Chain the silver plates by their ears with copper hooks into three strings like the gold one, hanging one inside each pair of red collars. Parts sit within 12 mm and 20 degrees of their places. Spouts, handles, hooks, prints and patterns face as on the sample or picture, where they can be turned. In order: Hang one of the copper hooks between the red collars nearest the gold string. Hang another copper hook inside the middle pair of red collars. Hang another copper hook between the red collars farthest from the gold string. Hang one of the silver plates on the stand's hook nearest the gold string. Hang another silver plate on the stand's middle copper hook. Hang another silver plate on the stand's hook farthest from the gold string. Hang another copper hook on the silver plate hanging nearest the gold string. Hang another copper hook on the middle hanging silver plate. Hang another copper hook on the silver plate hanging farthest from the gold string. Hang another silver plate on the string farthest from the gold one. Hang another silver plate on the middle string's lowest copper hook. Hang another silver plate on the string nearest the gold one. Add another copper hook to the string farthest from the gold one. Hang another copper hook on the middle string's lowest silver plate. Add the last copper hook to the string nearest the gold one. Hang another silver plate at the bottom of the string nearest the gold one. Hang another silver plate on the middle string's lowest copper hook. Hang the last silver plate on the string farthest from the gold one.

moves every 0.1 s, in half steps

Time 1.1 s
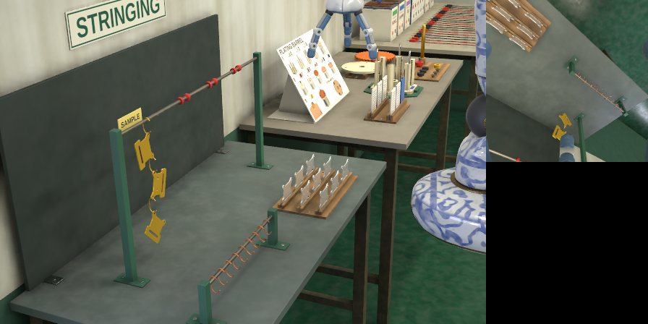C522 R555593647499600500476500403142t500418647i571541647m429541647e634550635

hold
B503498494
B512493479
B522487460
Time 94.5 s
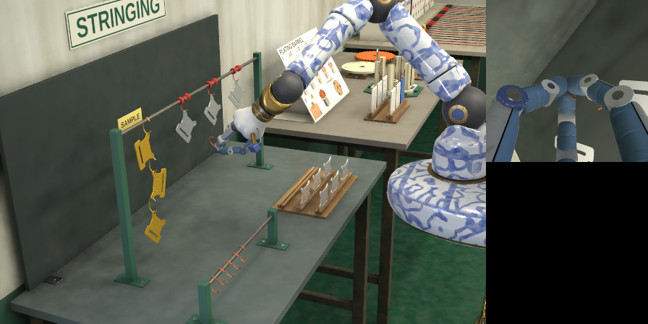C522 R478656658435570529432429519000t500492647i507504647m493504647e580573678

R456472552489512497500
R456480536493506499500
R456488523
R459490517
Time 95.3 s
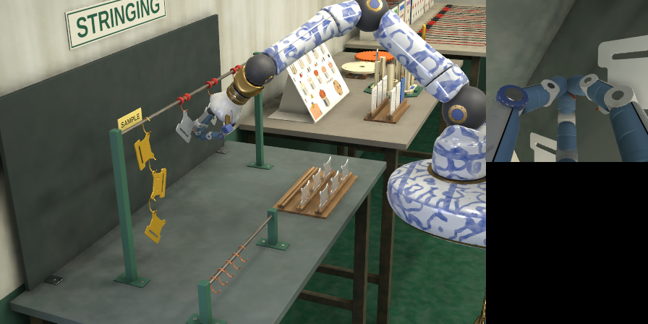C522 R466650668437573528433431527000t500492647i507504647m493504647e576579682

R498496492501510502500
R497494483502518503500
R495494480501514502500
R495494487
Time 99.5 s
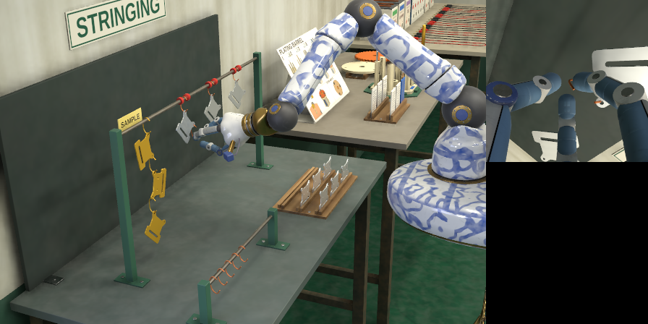C522 R467652663419536546467407515015t500485647i513507647m486508647e570580672

R555500471500498500500
R558504460501496497500
R554516442502490492500e508486486
R551528423502484487500t500498500i502501500m498501500e499496482
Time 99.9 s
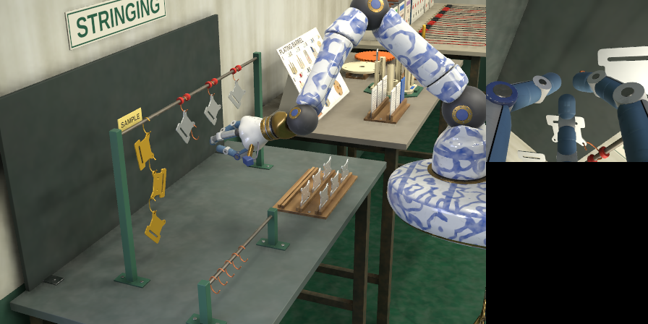C522 R478654655418537543465407513015t500485647i513507647m486508647e573576669

R545538410505482484500t500494500i505503500m495503500e490504474
R541540403508484482500e481510462
R539540399509486483500
R541538398511490487500
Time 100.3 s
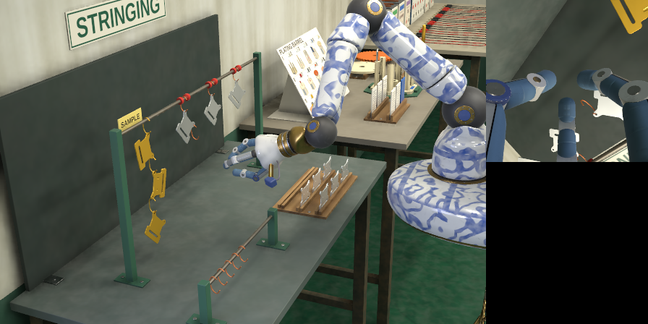C522 R487662635418545535454412504025t500479647i518510647m482510647e570577662

R542538400512496489500
R541540398511500491500
R539542399507502496500e462550421
R537542399505504502500e463560415
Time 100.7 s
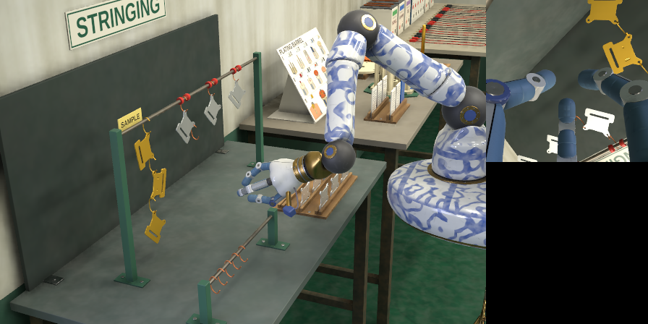C522 R496671613420547537448414497026t500479647i518510647m481511647e563585647

R531548400501506506500e466570409
R528552399498508513500e474578402
R524560404490508519500e481586402
R518564409486508524500e491592406
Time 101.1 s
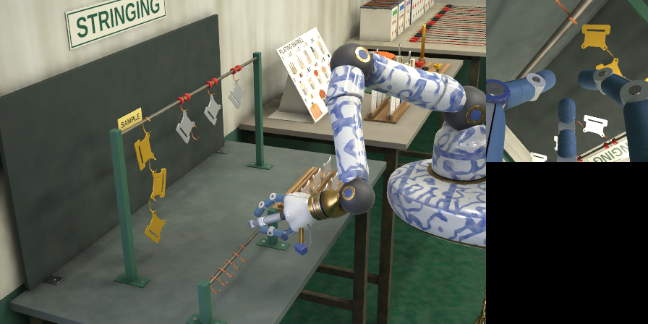C522 R502682593419541542455411501026t500479647i518510647m481511647e557601627

R507566423483506526500
R496564440483502523500
R484556468487500517500
R474546492492500509500
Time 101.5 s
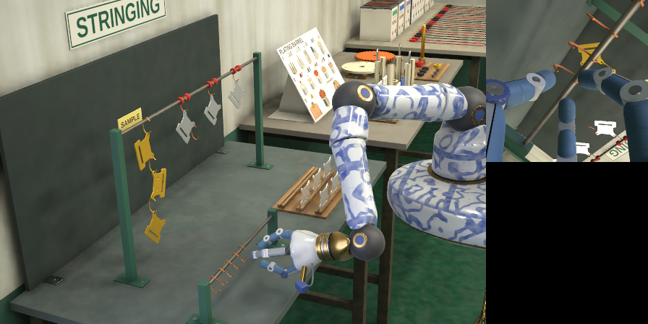C522 R501695580415532541470405512027t500479647i518510647m481511647e557618613

R480528502
hold
R500500500500498500500
hold
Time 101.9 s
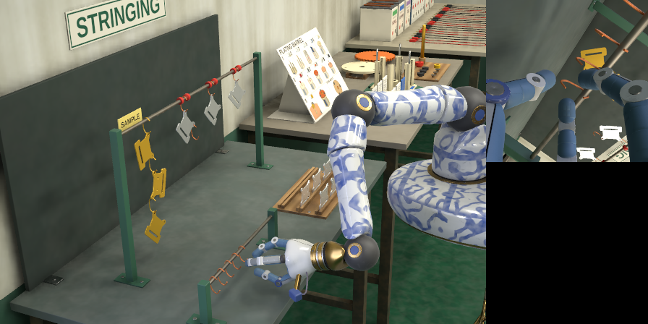C522 R499698581414531541472405513027t500479647i518510647m481511647e556621613

R499500503t500503500i496498500m503498500
R495502515502498499500t500505500i494497500m505497500
R490508527503498498500t500505500
R487510526505498497500i498499499
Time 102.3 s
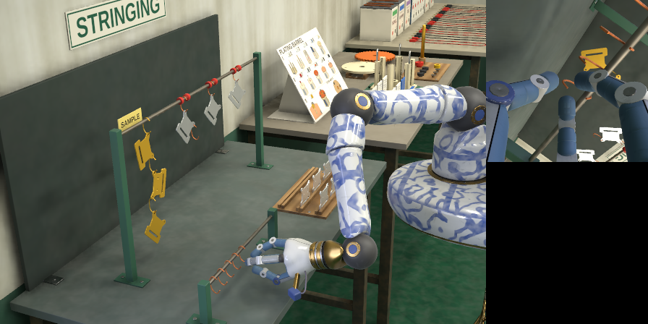C522 R498699583414531540471405512018t500483647i514508647m485508647e556621614

R486508520506498499500t500503499i496498498m504498498
R487506514506498499500t500502500i499499500m502499500
R485506511503498498500t500502499i497498499m503498499
R488504507m502499499
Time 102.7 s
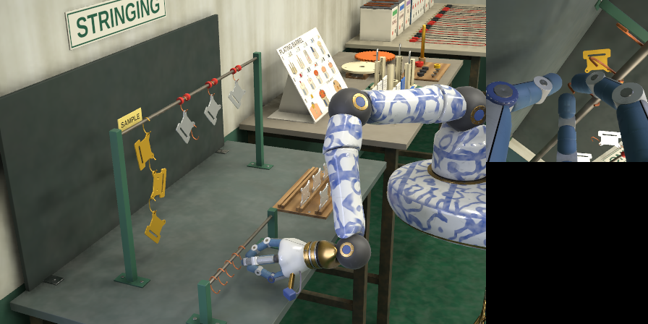C522 R495701586414531540470405508012t500486646i512507646m488507646e555621616

R491504505502500499500t500501500i501500500m500501500
R495502503t500500501m499501501
hold
hold
